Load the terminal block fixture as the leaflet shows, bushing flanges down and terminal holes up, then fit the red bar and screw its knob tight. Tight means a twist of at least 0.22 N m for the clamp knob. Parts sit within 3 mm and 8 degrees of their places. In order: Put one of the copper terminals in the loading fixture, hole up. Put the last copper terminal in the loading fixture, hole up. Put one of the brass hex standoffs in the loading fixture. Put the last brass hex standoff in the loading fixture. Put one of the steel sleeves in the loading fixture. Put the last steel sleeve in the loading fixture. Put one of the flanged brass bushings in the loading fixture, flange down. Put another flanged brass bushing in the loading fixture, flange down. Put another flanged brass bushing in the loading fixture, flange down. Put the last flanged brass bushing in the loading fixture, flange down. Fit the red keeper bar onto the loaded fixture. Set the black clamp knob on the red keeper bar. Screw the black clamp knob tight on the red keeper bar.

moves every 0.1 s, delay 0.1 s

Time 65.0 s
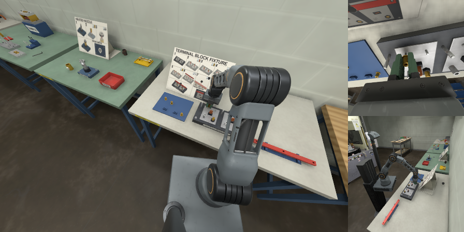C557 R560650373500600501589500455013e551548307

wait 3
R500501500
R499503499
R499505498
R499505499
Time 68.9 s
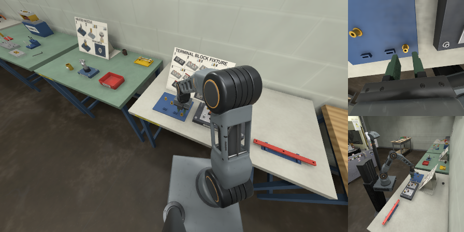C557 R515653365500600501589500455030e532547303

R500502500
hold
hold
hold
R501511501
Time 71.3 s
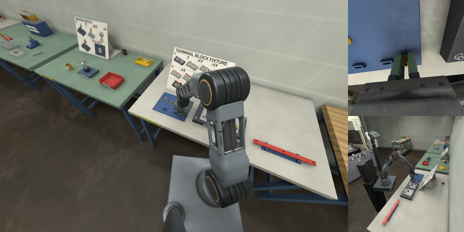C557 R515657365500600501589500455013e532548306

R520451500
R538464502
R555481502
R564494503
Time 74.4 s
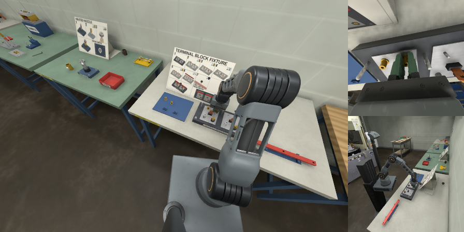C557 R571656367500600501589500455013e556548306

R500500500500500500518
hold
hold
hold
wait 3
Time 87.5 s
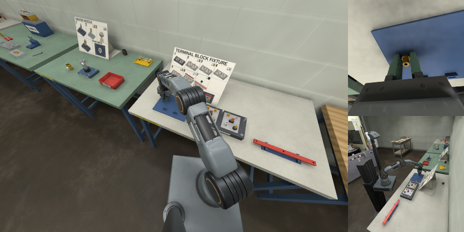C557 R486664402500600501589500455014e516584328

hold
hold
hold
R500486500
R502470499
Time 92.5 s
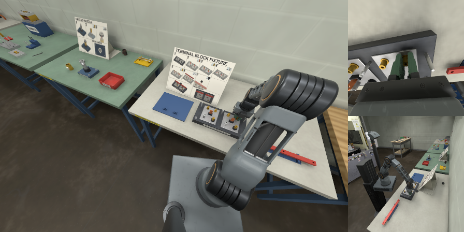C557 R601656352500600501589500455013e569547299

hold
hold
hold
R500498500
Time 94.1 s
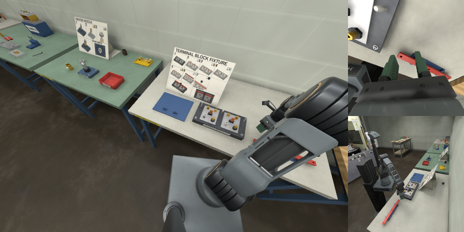C557 R628644323500600501593500537041e574542282

R532500466500471500500
R532500466500471499500
R531500466500472499500
R530501467499472499500
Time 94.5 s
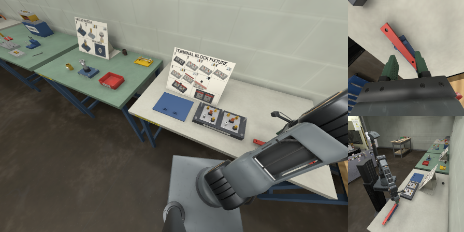C557 R641644308499600501569499572041e580543278

R526506472499475499500
R521512478500479500500
R513518487500488500500
R506521494
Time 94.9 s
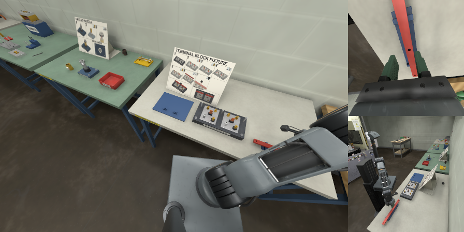C556 R650649298499600501545499589041e587547275

R502515498
hold
R500500500
hold
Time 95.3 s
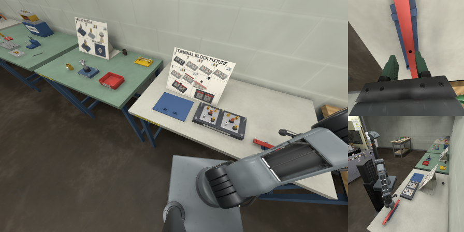C557 R651652298500600501545500589041e589548276

hold
hold
R502508504
R505516507
R505520507
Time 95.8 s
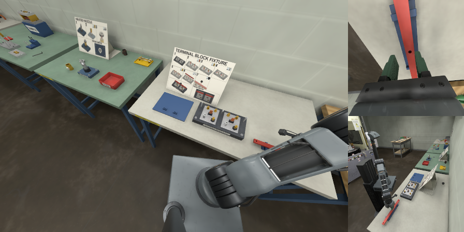C557 R651654299500600501545500589041e592550277

R504519504
R501518502
R500516501
R500509500
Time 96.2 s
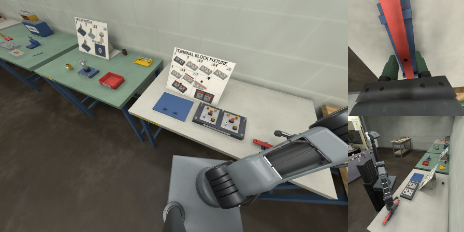C557 R653663300500600501545500589041e595554279

hold
hold
R500500500500500500460
hold
hold
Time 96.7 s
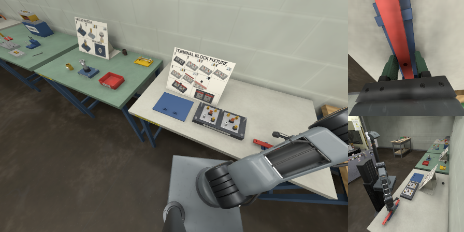C557 R653664300500600501545500589041e596555279

hold
hold
hold
hold
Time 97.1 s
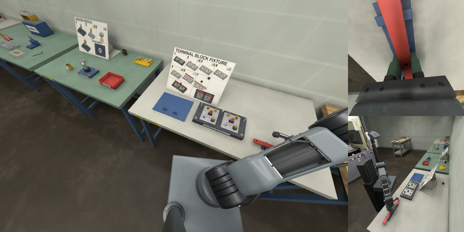C557 R653664300499600501545500589024e596554279

hold
R500487500
R499472501
R496457503
R490450508
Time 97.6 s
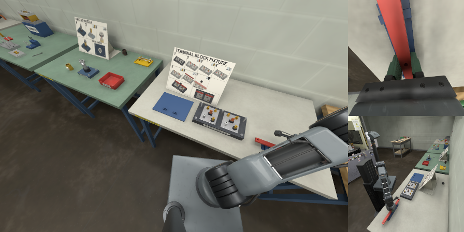C557 R652657301500600501545499589024e591550278

R476460519
R463475531
R456489538
R453496540
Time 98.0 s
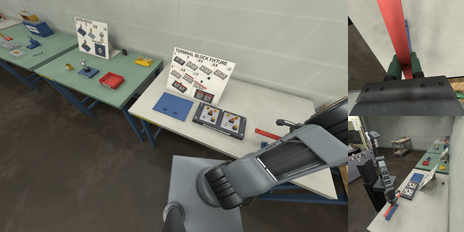C557 R641642310500600501545500589024e578542279

R452500541
R452500541
R453500540
R453500540
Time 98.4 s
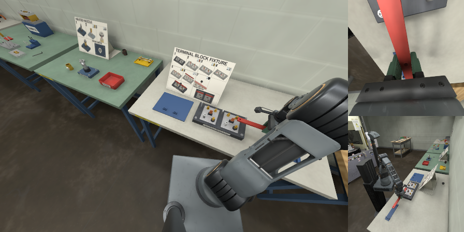C557 R621642328500600500545500589024e569540283

R453500540
R453500541
R453500541
R453500540
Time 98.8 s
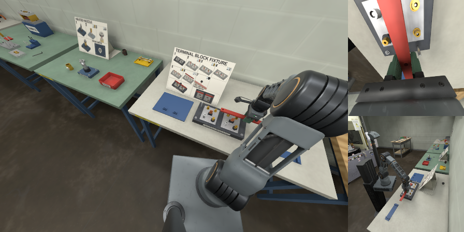C557 R601641345500600500545500589024e563540290

R454500539
R459502535
R472509525
R485515514
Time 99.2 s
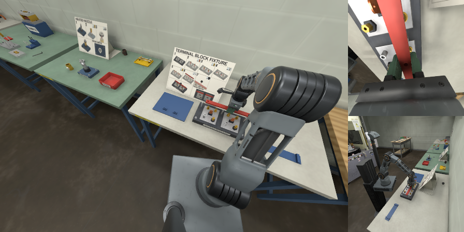C557 R583642361500600500545500589024e558543297

R494512505
hold
hold
hold
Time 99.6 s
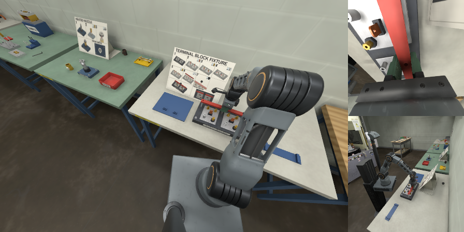C557 R580646363499600501545500589024e558544299

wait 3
R501500500
R501502500500499499500
R501503500
R500504500
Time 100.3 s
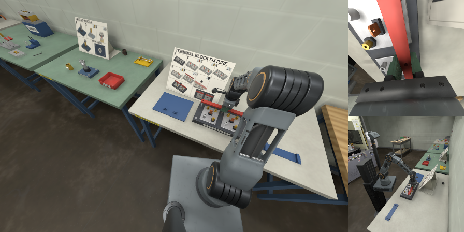C557 R581647363500600501544499590024e558544300

R500505500
R500506500
R500506500
R501507501
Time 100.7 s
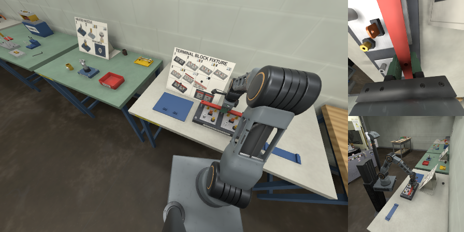C556 R581649363500600501545499589024e559545301

R501506501
R500505501
R500505501
R501505501
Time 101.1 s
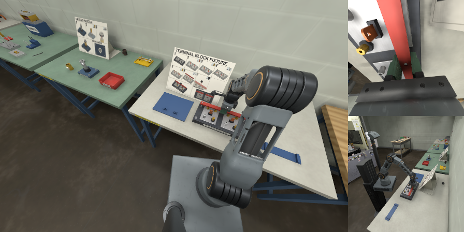C557 R581652363500600500545500589024e559546302

R501504501
hold
hold
R500499500500500500500
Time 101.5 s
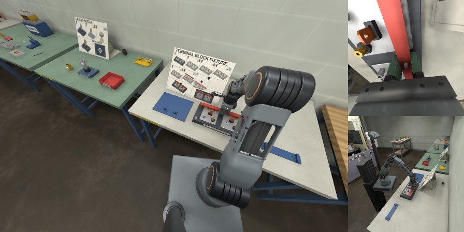C557 R581653363500600501545500589024e560547303

hold
hold
hold
R500500500500500500516
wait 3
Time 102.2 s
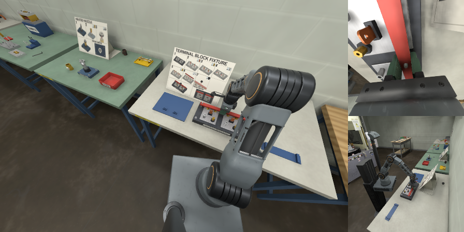C557 R580653363500600501545500589026e559547303

hold
hold
R500499500
R501491500
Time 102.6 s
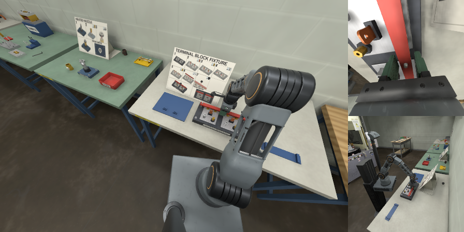C557 R581653363500600500545500590040e559546303

R503480501500500500510
R516473505500495500500
R531472509500489500500
R543477515500485500500
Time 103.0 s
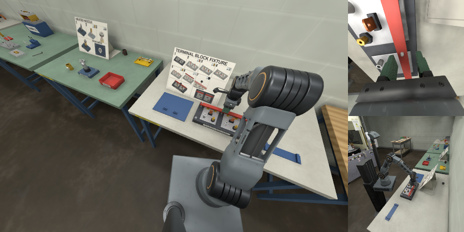C557 R588643365500600501537499593050e561545300

R548483519500482500500
R547488527500479500500
R544492534500477500500
R538494538500476499500
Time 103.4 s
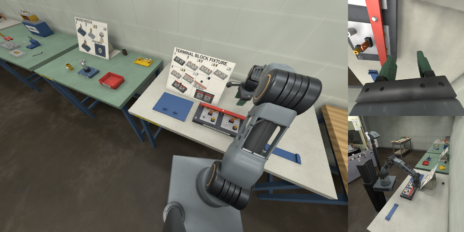C557 R607637376499600500508500600050e570553307

R534495539500476499500
R526497533501481499500
R519498524501487500500
R510498513501493500500
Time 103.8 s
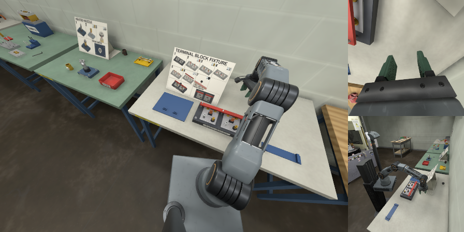C557 R619635389499600500480499598050e578568317

R503500505
hold
hold
hold
R492497492500507500500
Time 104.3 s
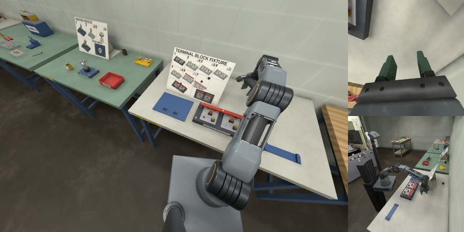C557 R620635391500600501478499597050e578570318

R484494483500514500500
R474490472500522500500
R469489465499529500500
R466488462499532500500
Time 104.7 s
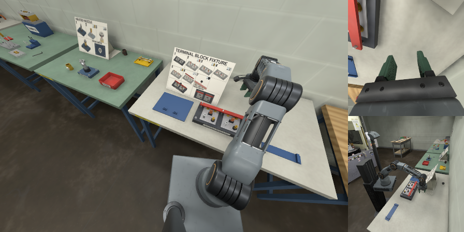C557 R612633382500600501502499600050e571555309

R464488461500533500500
R463488461500533501500
R464488461499533501500
R464488461499533501500
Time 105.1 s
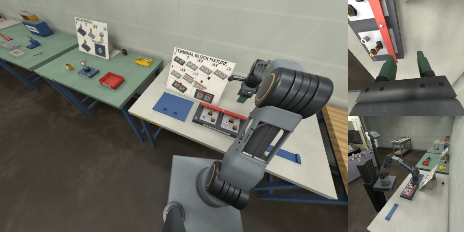C557 R597627366500600501549499587050e561542294

R464488460499533500500
R464487460499533500500
R464487461500533501500
R464488461500533501500
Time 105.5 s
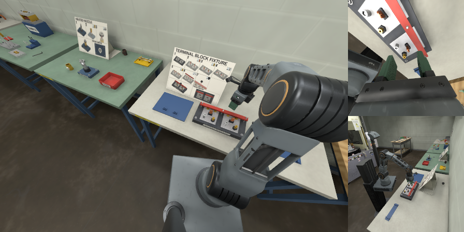C557 R581622349501600501584499554050e550534275

R464488461499533501500
R464488461499533501500
R464488461499533501500
R465488461499533501500
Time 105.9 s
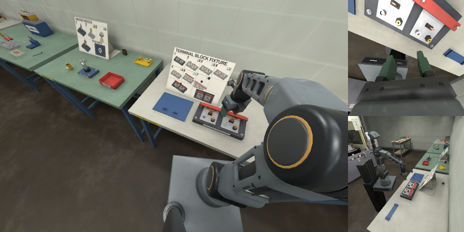C557 R565617332500600501600500508050e543532254

R467488464500530501500
R474490472500524501500
R482493480499517501500
R490497491499509501500
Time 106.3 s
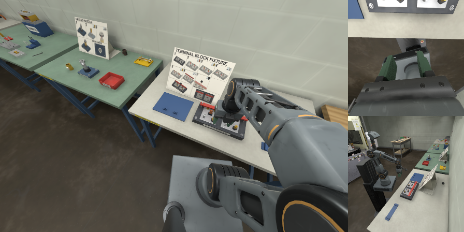C556 R553613319500600502595500468050e542536238

R497499497
R500499500
hold
hold
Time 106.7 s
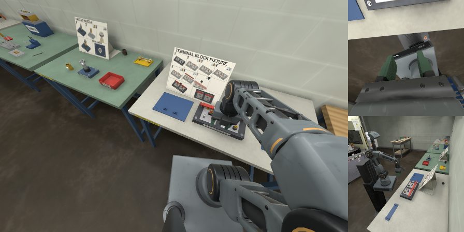C557 R551612317500600501593501463050e542536236

hold
R500498500
R500492500e501492501
R500484500e501483501
R500477500e500478500
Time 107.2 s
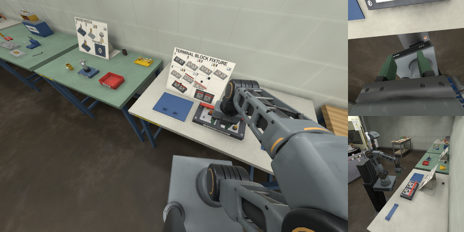C557 R551612317500600501593501464050e542535236

R500473500e500478499
R500475500e500479499
R500479500e500479500
R500479500e500479501
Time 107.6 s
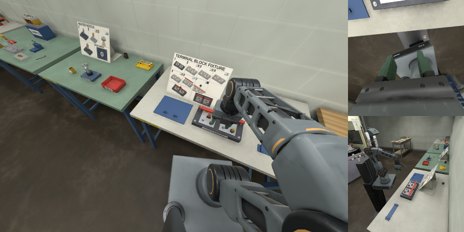C557 R551610317499600501593501464050e542535236

R500479500e500478501
R500482500e501478502
R500489500e501481503
hold
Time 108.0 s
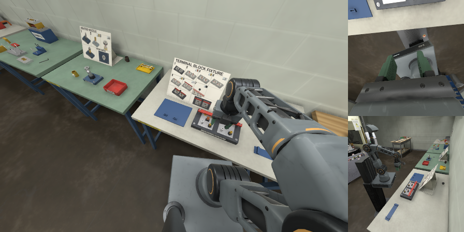C557 R551611317500600501593501464050e542535236

hold
hold
hold
hold
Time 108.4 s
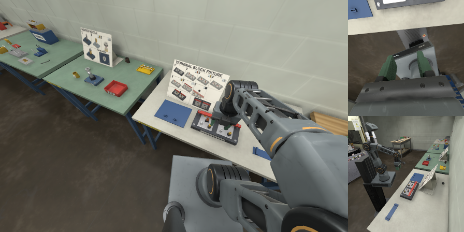C557 R551612317500600501593501464050e542536237

B500500501
B500500507
B500500516
B500500527
B500500536
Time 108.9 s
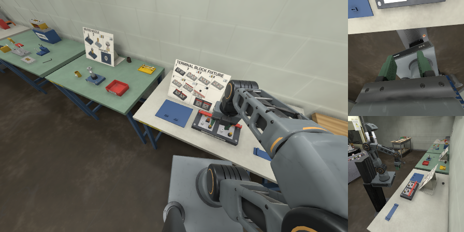C557 R551612317499600501593501464050e542536236

B500500545
B500500552
R499500500 B500500559
B500500566
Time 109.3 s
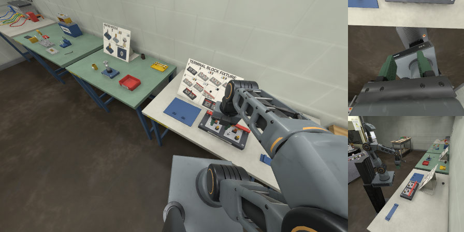C557 R551612317499600501593501464050e542536236

B500500570
B500500576
B500500578
B500500582
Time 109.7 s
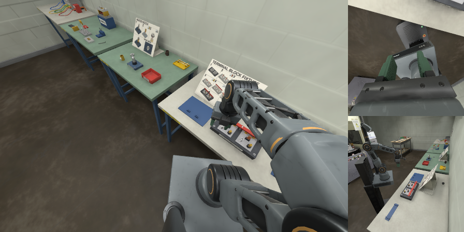C557 R551612317500600501593501464050e542536236

B500500583
B500500583
B500500582
B500500580
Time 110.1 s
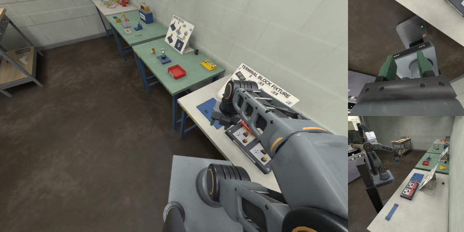C557 R551612317500600501593501464050e542536236

B500500577
B500500571
B500500567
B500500561
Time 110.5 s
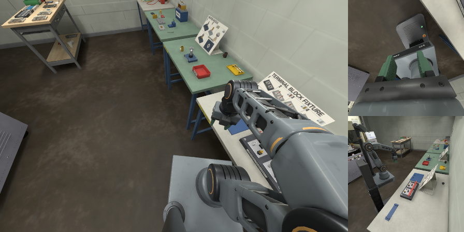C557 R551612317500600501593501464050e542536236

B500500554
B500500545
B500500537
B500500528
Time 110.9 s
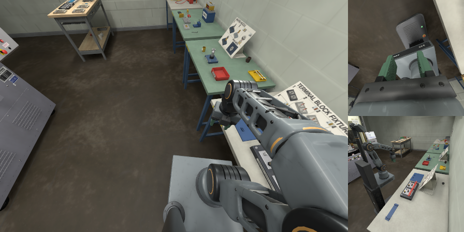C557 R551612317500600501593501464050e542536236

R501499500 B500500518
B500500508
B504500502
B514500499
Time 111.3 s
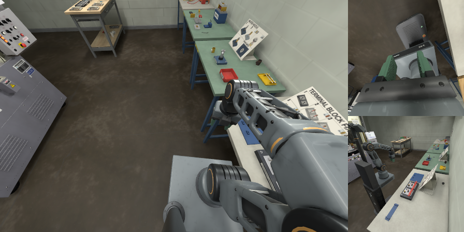C557 R551612317500600501593501464050e542536237

B527500499
B539500499
B548500500
B556500500
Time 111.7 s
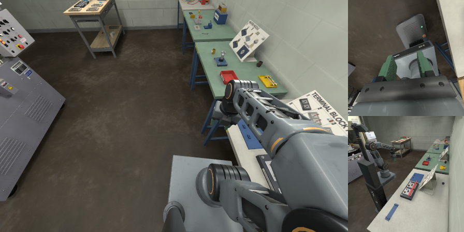C557 R551612317500600501593501464050e542536239

B562500500
B565500500
B564500500
B562500500
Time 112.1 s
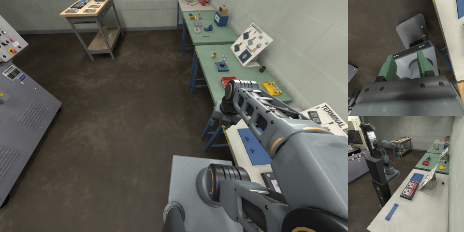C557 R551612317499600501593501464050e542536240

B556500500
B549500500
B539500500
B527500500
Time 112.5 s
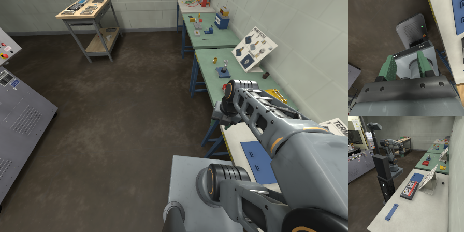C557 R551612317499600501593501464050e542536238

R500500499 B514500500
B504500498
B499500492
B499500483
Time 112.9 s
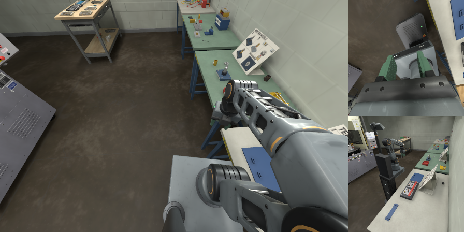C557 R551612317499600501593501464050e542536237

B500500474
B500500467
B499500460
R501500499 B500500454
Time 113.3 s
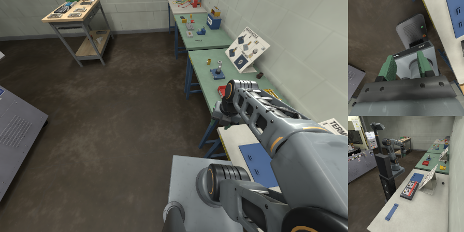C557 R551612317500600501593501464050e542536236

B500500447
B500500440
B500500434
R500500500500501500500 B500500430
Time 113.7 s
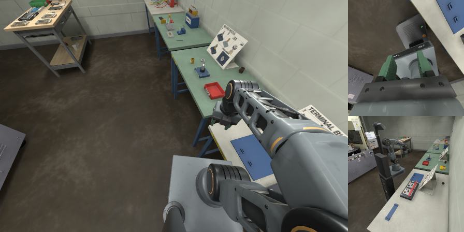C557 R551612317500600501593501464050e541536237

B500500426
B500500421
B500500419
B500500418
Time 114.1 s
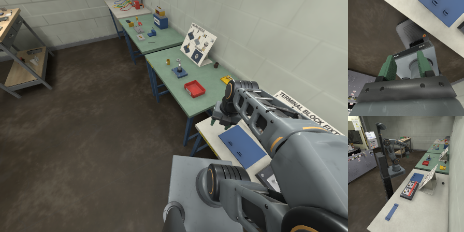C557 R551612317500600501593501463050e541536237

B500500415
B500500414
B500500414
B500500416
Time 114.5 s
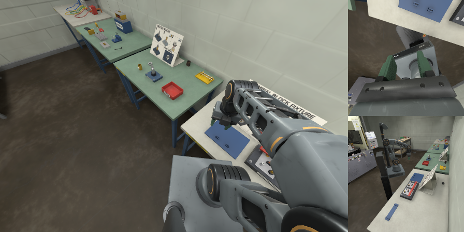C557 R551612317499600501593501463050e541536237

B500500418
B500500421
B500500424
B500500428
